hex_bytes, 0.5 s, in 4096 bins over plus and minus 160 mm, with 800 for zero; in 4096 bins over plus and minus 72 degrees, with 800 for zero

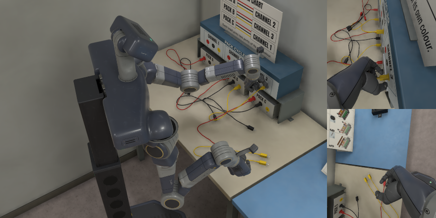R 249 1236 998, 29 44 85, 34 78 -52, 13, tips 16 27 124, 15 67 125, 7 43 74, -10 40 66, -22 39 59. L 394 1235 1426, 69 72 3, 58 -54 -61, 14, tips 14 -27 124, 15 -67 126, 7 -44 72, -10 -42 62, -22 -40 57. Base. Camera 2266, -4 69 72, 100 6 0

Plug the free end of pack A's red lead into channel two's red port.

8028037FE800800800DD28008008008008008008008008008008008008008008008846D85A37DE7AC8BCDC78008008008008008007F48028138007FE8168097FF80D800800800
